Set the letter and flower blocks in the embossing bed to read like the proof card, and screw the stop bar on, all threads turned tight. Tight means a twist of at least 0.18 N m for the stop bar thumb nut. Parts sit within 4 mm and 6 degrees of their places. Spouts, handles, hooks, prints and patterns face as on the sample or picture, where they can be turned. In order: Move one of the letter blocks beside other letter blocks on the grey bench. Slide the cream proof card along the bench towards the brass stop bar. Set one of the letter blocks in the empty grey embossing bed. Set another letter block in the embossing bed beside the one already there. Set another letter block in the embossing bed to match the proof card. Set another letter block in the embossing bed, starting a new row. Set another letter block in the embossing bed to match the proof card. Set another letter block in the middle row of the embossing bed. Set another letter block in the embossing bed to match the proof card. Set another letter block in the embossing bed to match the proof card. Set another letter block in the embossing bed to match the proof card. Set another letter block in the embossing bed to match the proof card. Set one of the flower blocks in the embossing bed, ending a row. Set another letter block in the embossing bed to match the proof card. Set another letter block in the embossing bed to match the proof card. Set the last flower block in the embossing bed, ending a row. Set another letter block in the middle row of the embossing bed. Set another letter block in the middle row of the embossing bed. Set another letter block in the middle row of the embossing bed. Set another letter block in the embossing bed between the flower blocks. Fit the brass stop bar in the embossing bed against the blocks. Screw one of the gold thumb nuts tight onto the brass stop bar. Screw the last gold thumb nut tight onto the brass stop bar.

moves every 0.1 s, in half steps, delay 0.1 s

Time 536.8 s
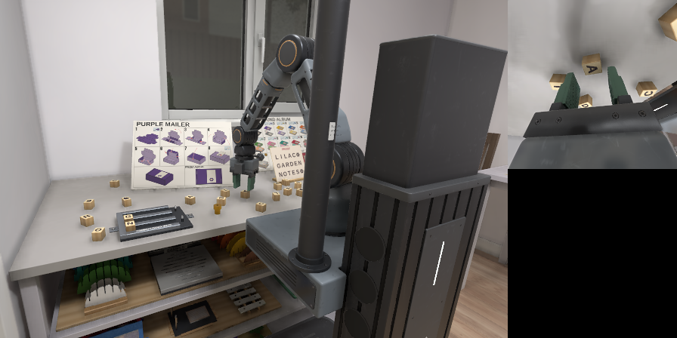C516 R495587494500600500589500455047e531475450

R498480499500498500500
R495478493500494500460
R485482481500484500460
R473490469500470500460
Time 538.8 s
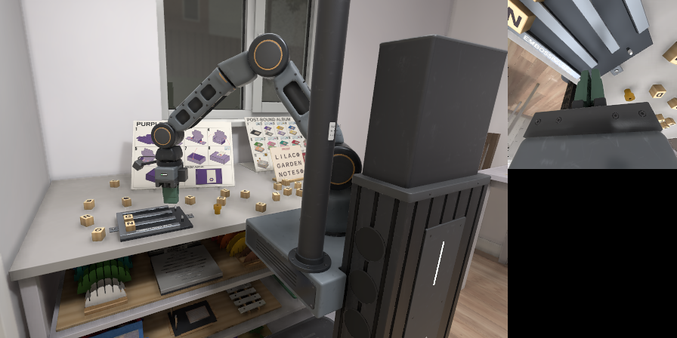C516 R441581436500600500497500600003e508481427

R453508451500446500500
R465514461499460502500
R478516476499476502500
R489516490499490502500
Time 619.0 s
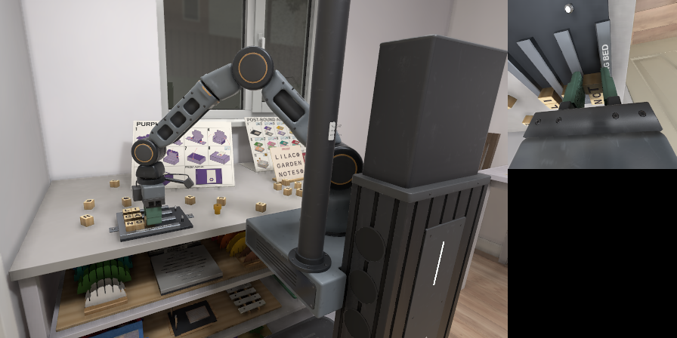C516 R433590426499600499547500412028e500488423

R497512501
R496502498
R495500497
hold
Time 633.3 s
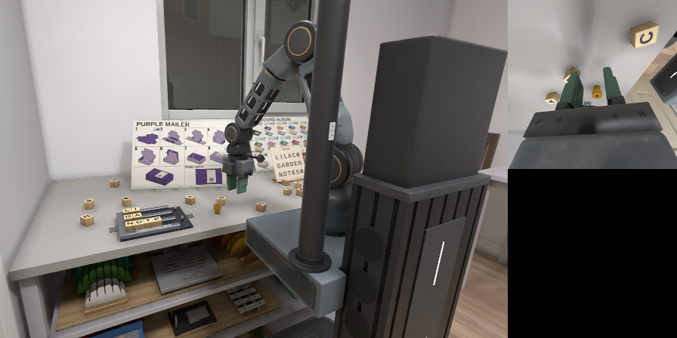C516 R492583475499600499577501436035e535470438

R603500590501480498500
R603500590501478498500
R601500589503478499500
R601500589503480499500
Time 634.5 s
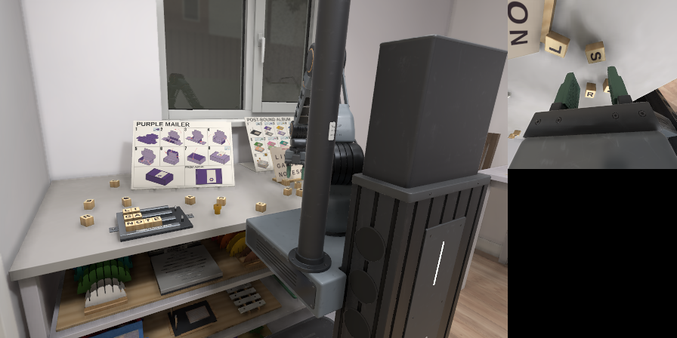C516 R550584524500600499596500473047e553477462

R506514505
R501510503
hold
hold
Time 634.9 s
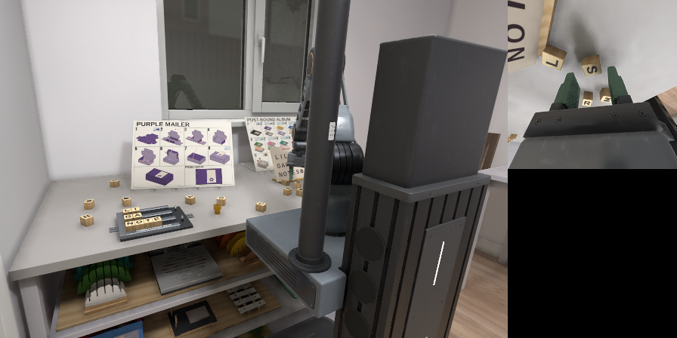C516 R552588526500600500597500474047e553479465

hold
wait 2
R501506498500498500500
R502512496499496502500
R502518496
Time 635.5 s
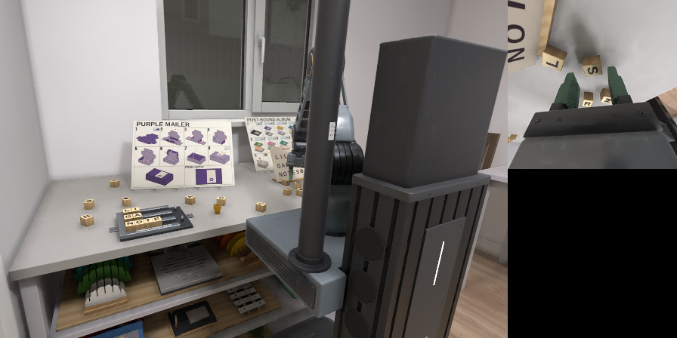C516 R551588526500600500597500474047e553479465

R502520496502498501500
R501518498
R500516500500500500476
R500512500
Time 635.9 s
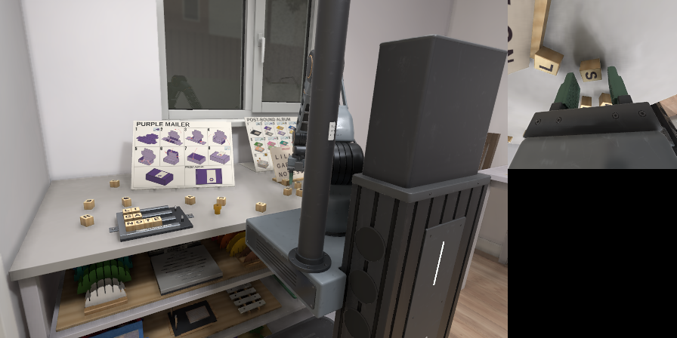C516 R552592525500600500597501476047e553481467

hold
R500502500
hold
hold
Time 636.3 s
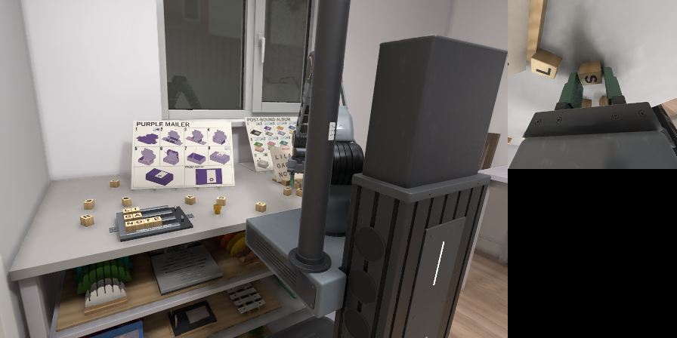C516 R552594525500600500597500476036e553481468

hold
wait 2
R500482500
R500462500
R499440497500498500500
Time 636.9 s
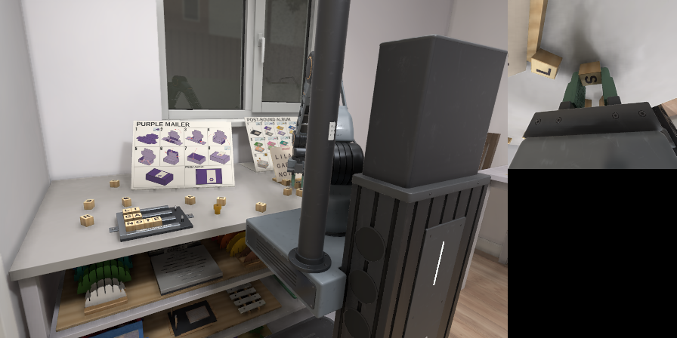C516 R552594525500600500597500476028e553481467

R494432495500494500500
R479448483500486500500
R462472468500478500500
R442490450500466500500
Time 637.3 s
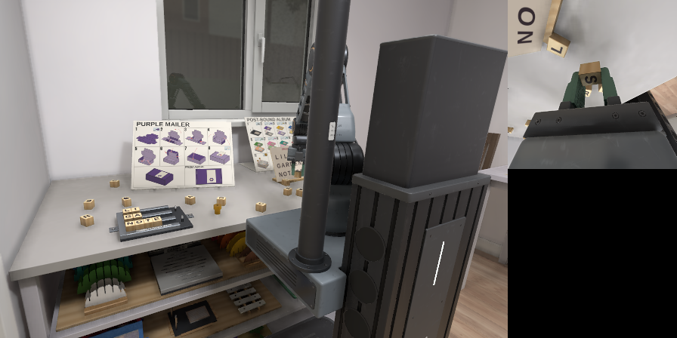C516 R551581524500600500598501479028e553476459

R428496437500456500500
R414500425500448500500
R408500420500444500500
R402500413499440502500
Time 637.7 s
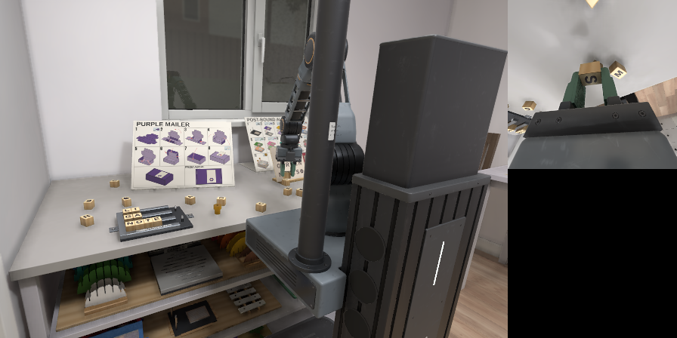C516 R536579511500600501599500510028e548472450

R403500415499440502500
R403500415499440502500
R401500415500442500500
R400498414499440502500
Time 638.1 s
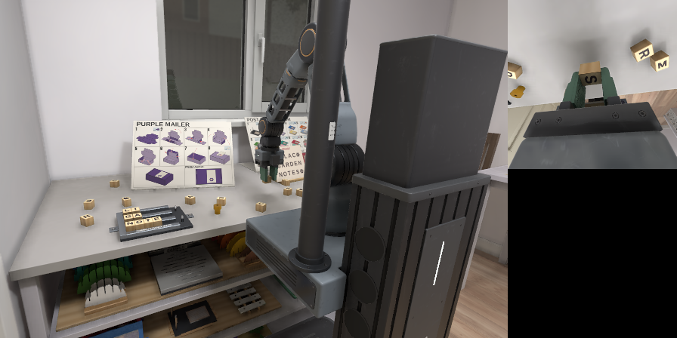C516 R518579496500600501589500546028e543469441

R401500415497440501500
R403500415497442501500
R401500415499440502500
R401500415499440502500
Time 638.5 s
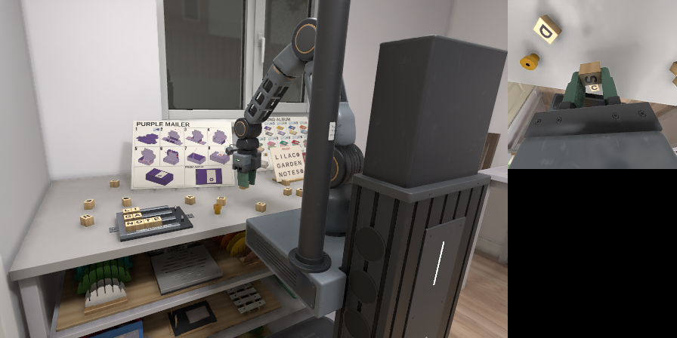C516 R495579476500600500557499582028e538469435

R403500415499442502500
R400498416498440499500
R399498414498440499500
R399500414499440502500
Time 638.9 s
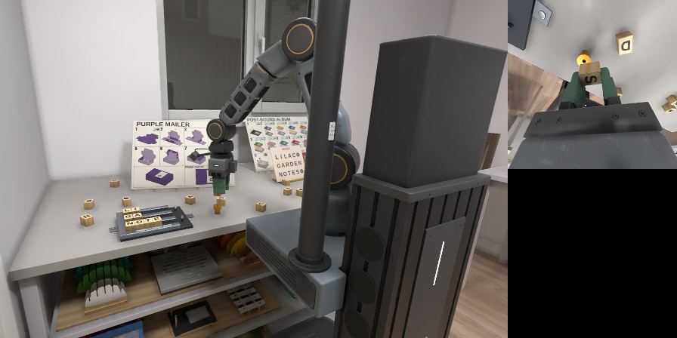C516 R475579458500600501517499599028e530470432

R403500415499442502500
R407502422497444501500
R416506431497450501500
R434510444499460502500
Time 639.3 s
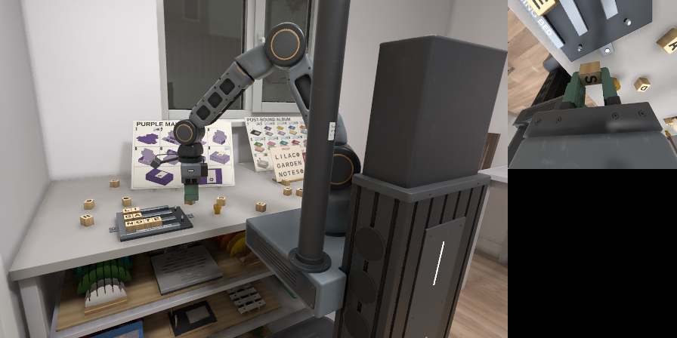C516 R455579441500600501475500597028e518475427

R450514456499470502500
R471518477500484500500
R486518489500492500500
R495514497
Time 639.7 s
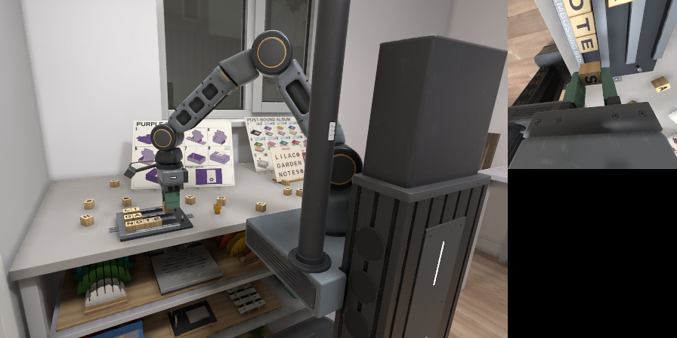C516 R444581431500600500454500589028e510479425

R498508499
hold
hold
hold
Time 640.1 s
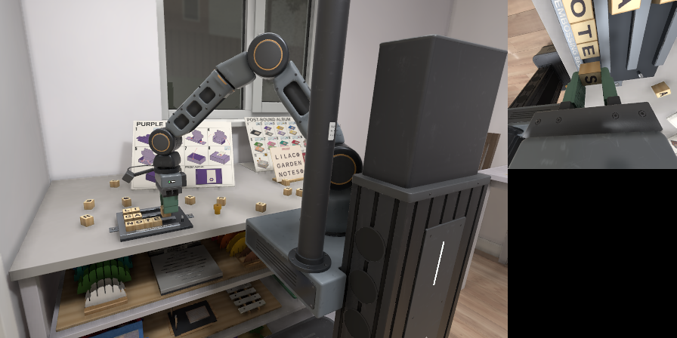C516 R443583431500600500453500588028e509480424

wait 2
R499508502
R499516502501500498500
R499522502
R500524500
R500524500
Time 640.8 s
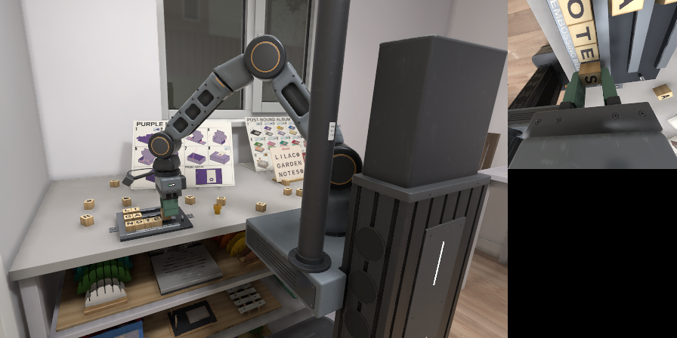C516 R443586431501600501453500588028e507482425

R500522500
R500516500
R500510500
R498506499
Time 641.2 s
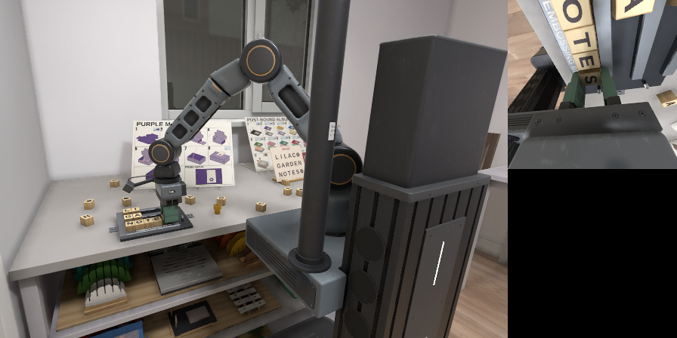C516 R443591431501600501453500588028e505484425

R496502498
R496500498
R496500498
hold
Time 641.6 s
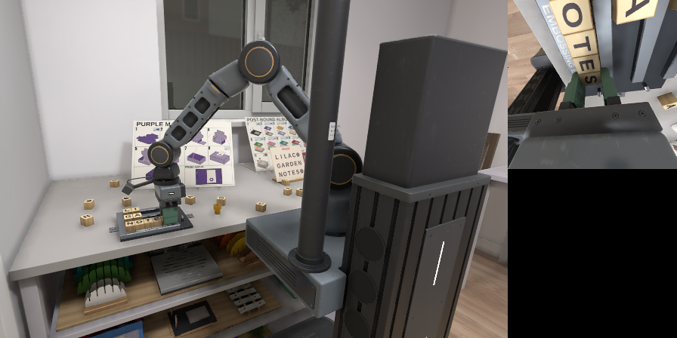C516 R443592431501600501453500588028e504484425

hold
R498500499500500500510
R498500499500500500507
hold
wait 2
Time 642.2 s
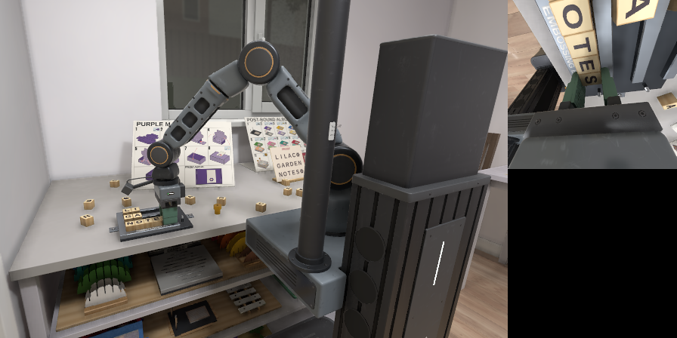C516 R442592431501600501453500588032e504484425

hold
hold
hold
R502488501
R502474501
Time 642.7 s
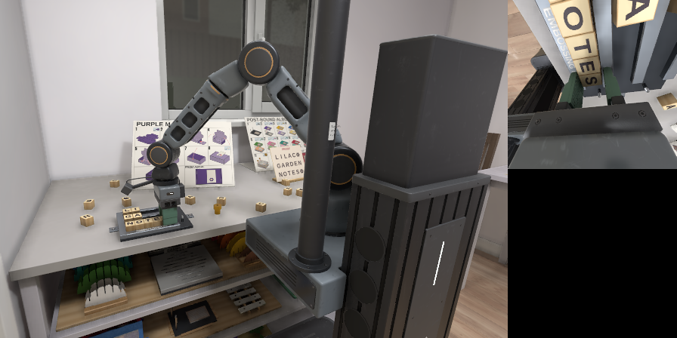C516 R442592431501600501453500588035e503484425

R504462502
R507458508
R518468522501498498500
R535484537502498496500
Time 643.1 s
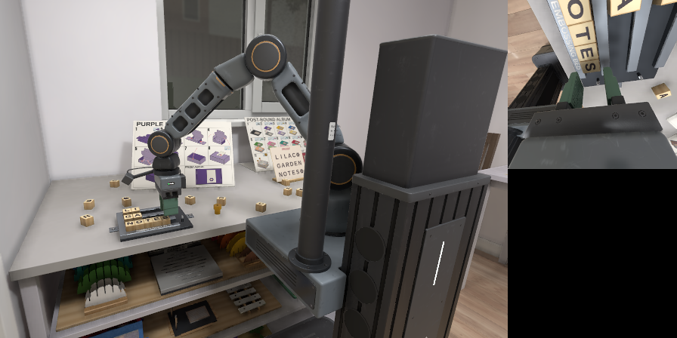C516 R443585431501600501453500588035e507481425

R554496559503498495500
R568498575504496495500
R580500587505496494500
R586500593505496494500
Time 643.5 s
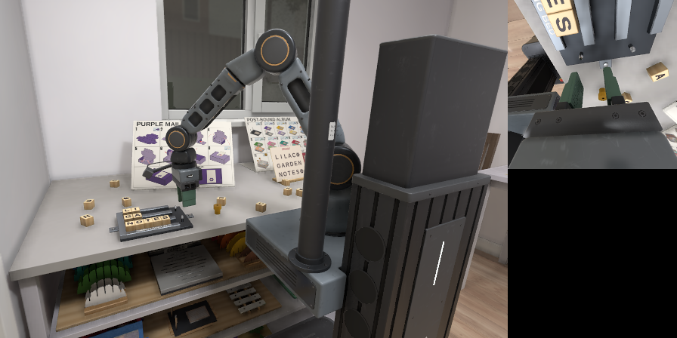C516 R455583445504600503451499587035e514477428

R590500599506496492500
R592500600506496492500
R590500599506496492500
R590498599506496492500
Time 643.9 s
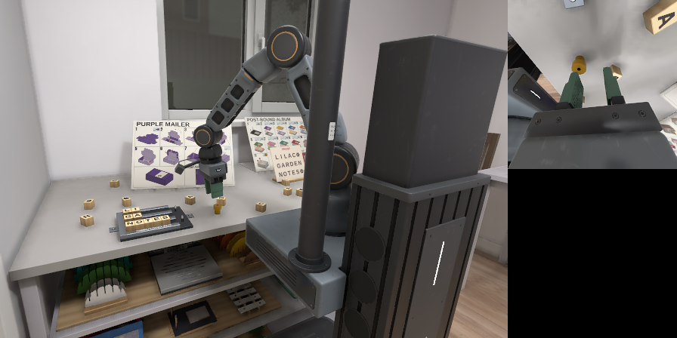C516 R474583465509599507448499586035e522474435

R590498599506496492500
R590500599506496492500
R590498599506496492500
R590498599506496492500
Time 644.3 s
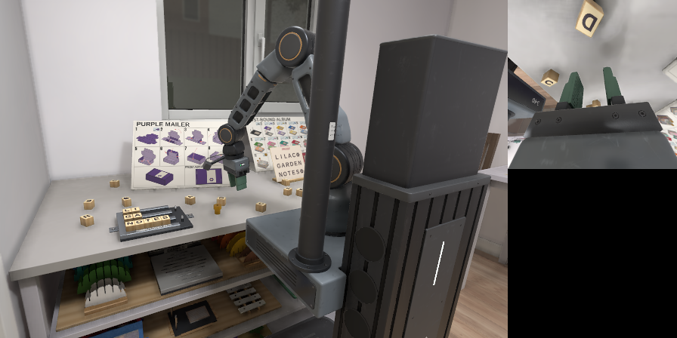C516 R493583485514598510446499584035e529472441

R592498600506496492500
R588498598504496491500
R589496601506498492500
R590498599506498492500
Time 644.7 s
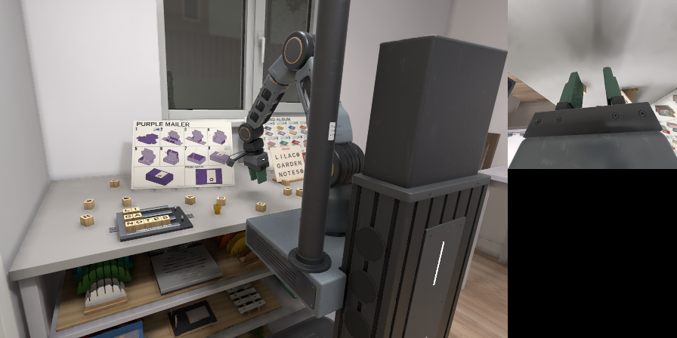C516 R509582503518597513444499583035e535473448

R590498599506496492500
R588498598506496492503
R584498594506496492500
R576500586504496491500
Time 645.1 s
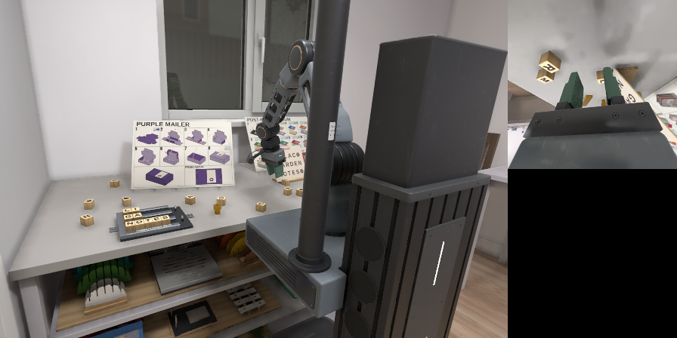C516 R528582523523596517442500581035e540476457

R560506569503496493500
R545512553
R527516531
R513518515503500499500
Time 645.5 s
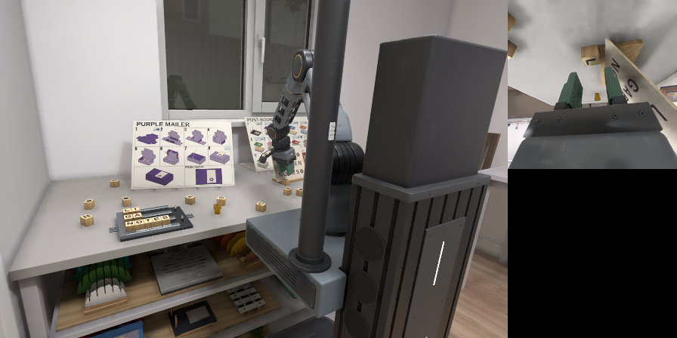C516 R542583539527594519440501580038e543481466

R502514505
R499510502
hold
hold
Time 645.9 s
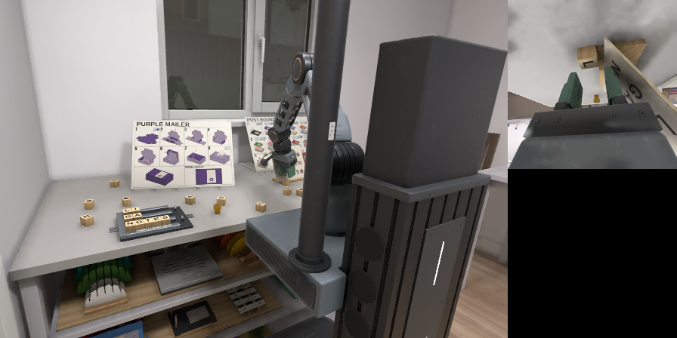C516 R543586540527594520440500580038e543483468

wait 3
R501506498
R502512496501498498500
R502518496
R501520498
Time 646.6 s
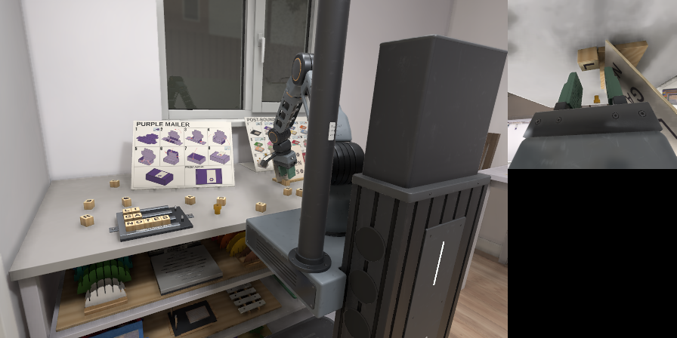C516 R543587539527594520440500580038e543483468

R500520500
R500516500500500500485
R500510500
R500508500
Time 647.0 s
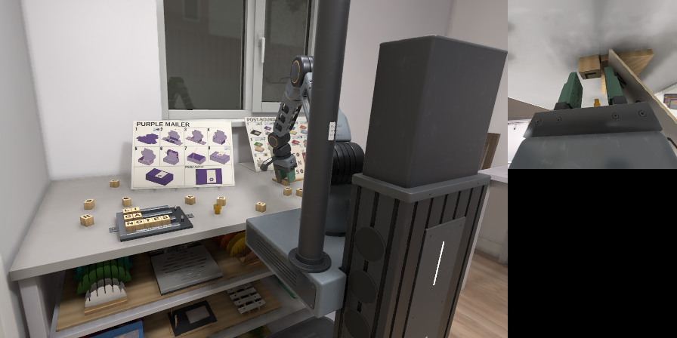C516 R543591539528594521439500579038e543484470

hold
hold
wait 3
R500484500
R501462498
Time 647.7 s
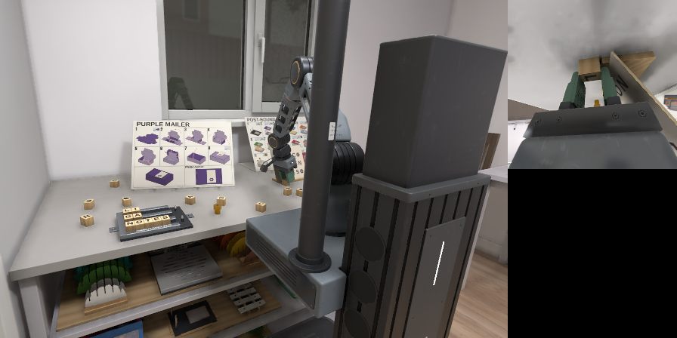C516 R543592539528594521439500579028e543485471

R497438496
R490432493
R476450482
R458474467500502500500
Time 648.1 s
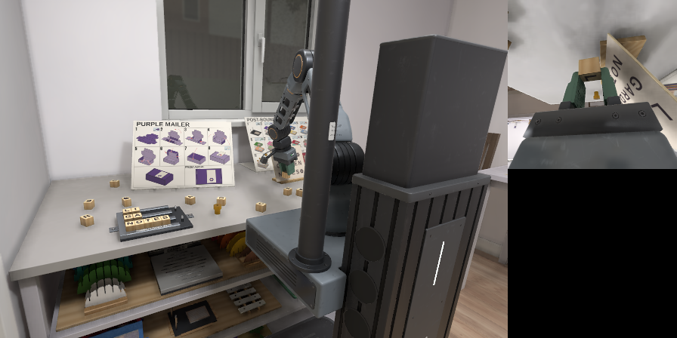C516 R542581538528594521439500579028e544480465

R435492451500504500500
R417496438498504499500
R404500427498504499500
R396500421499504502500
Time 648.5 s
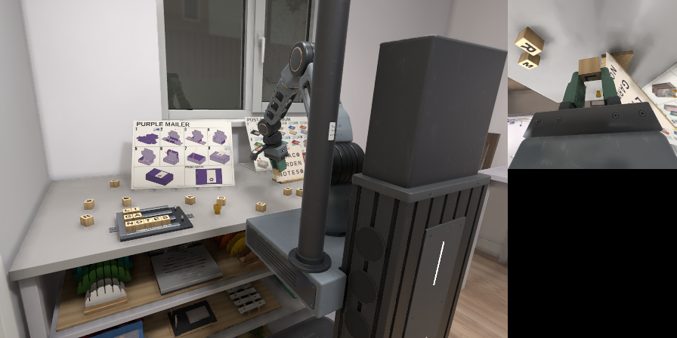C516 R530578529528594521441500581028e540477458

R391500417499504502500
R393500417499504502500
R393500417497504501500
R392500419498504499500
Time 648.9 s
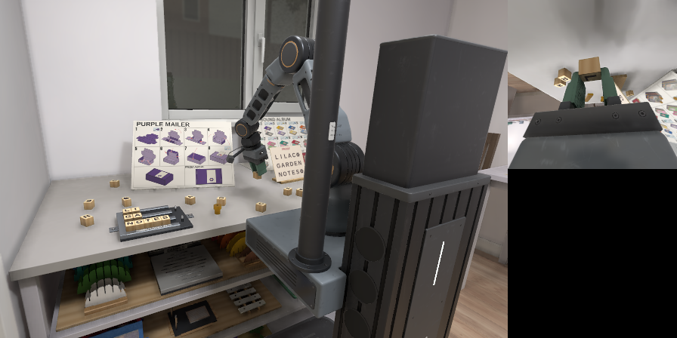C516 R508577512529594520443500582028e532475451

R392500419500506500500
R392502419
R391500417499504502500
R392500419497504501500
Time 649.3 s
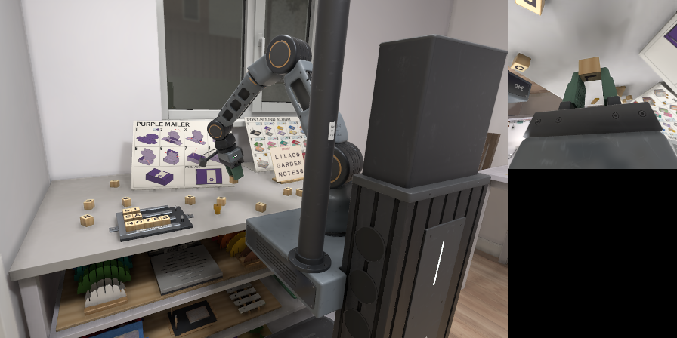C516 R485577495530594519446500584028e522477445

R392500419497504501500
R392502419499504502500
R391502417499504502500
R392500419500504500500
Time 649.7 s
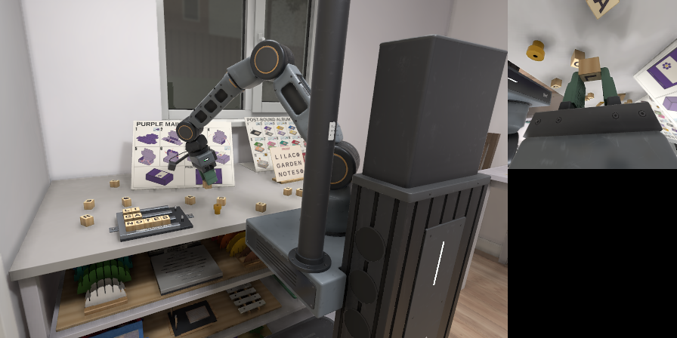C516 R463577478530594518448500586028e511482440

R392500419500504500500
R392502419499504502500
R400502423499504502500
R407504431497504501500
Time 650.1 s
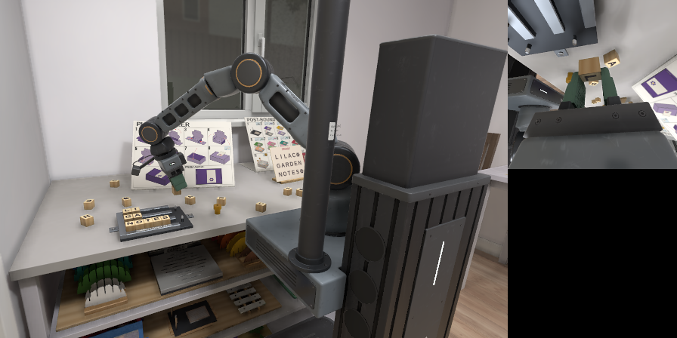C516 R443577463531594517451500587028e498491434

R425510444
R444516460500502500500
R467518477
R483518490
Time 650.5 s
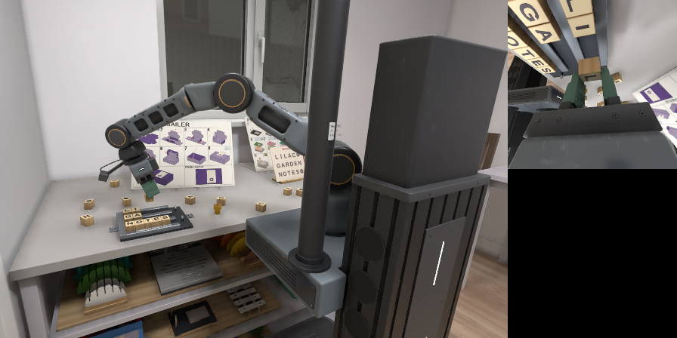C516 R426578449531594516453501588028e488503429

R495514497
R498510499
R500506500
hold
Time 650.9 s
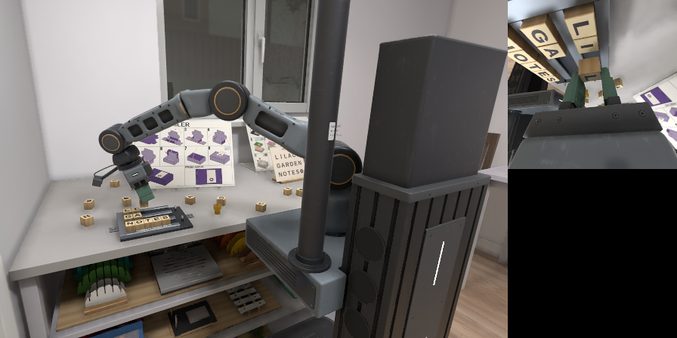C516 R422582447531594516453500588028e486506429

hold
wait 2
R500506500
R499514502
R499522502
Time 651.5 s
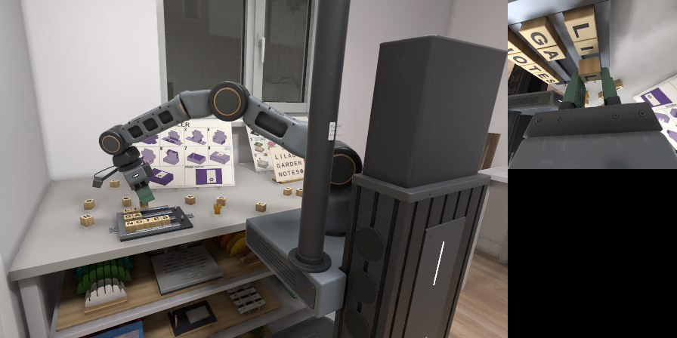C516 R422583447531594516453500588028e486507429

R499524502
R500524500
R500520500
R500514500
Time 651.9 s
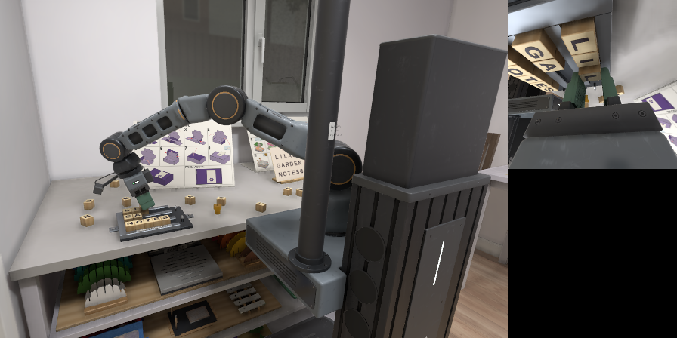C516 R422588447531594516453500588028e485509429

R500510500
R498506499
R496504498
R496500498
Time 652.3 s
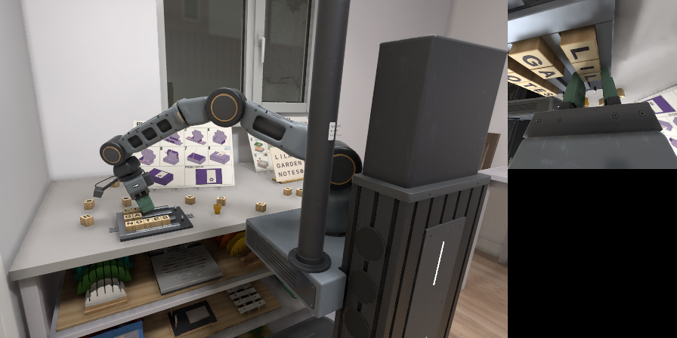C516 R422590447531594516453500588028e484510429

R496500498
hold
hold
R500500500500500500500
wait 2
